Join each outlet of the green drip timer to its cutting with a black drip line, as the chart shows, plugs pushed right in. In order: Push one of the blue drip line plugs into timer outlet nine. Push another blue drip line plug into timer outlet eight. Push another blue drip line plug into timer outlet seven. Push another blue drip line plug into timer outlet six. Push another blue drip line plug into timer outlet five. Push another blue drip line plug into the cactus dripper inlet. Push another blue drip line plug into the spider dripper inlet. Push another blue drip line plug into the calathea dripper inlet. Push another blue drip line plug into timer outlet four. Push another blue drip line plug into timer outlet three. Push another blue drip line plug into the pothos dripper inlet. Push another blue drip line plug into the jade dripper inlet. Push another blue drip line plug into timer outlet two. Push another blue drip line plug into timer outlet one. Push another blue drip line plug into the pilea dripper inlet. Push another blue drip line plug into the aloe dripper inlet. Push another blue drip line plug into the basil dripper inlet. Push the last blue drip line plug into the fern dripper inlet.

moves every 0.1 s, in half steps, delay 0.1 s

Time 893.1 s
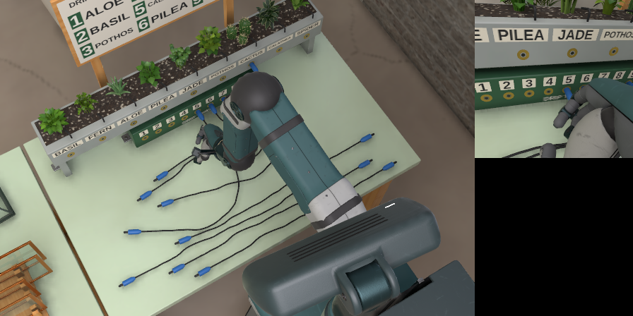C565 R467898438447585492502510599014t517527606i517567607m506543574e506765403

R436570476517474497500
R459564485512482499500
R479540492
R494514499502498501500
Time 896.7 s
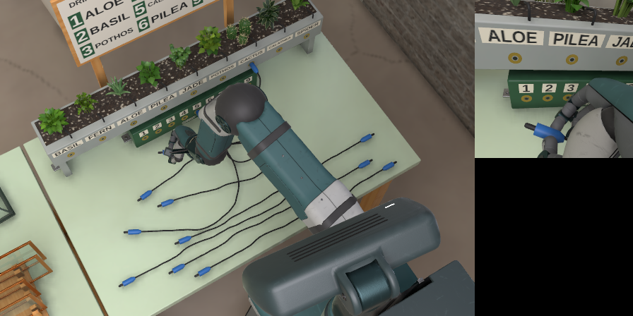C565 R454894438450585483499519598001t519535606i519558607m507544566e502761398

R617462547478544499500t502516490i501485491m500501498
R626480546480544500500t503517489m500501498
R629492545483544499500i500485491m500501499
R629500550487542500500
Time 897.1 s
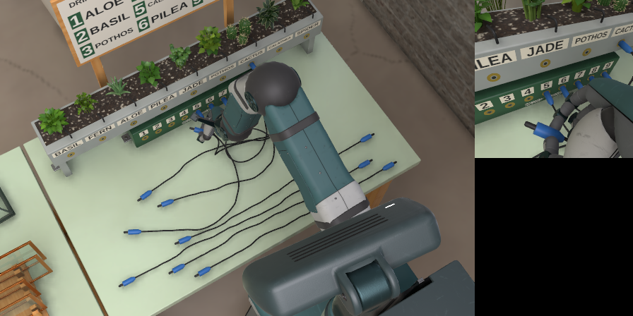C565 R477884447445582486529534589001t518535606i519558607m507544563e516750401

R626504555488542501500
R625504563488540501500
R620504570491538500500
R617506575493536501500
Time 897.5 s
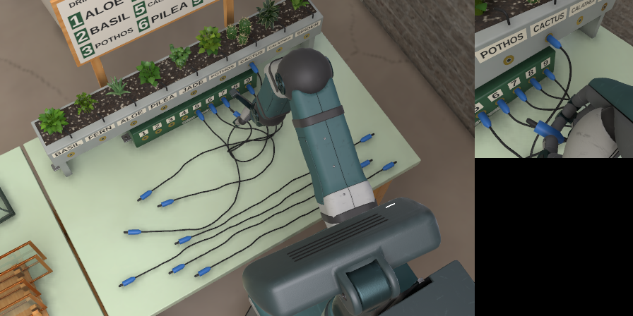C565 R505884459441581497556543571000t519536606i518558607m507545563e533749408

R615508581496532500500
R611508583496530500500
R607508588497528501500
R603508591497526501500
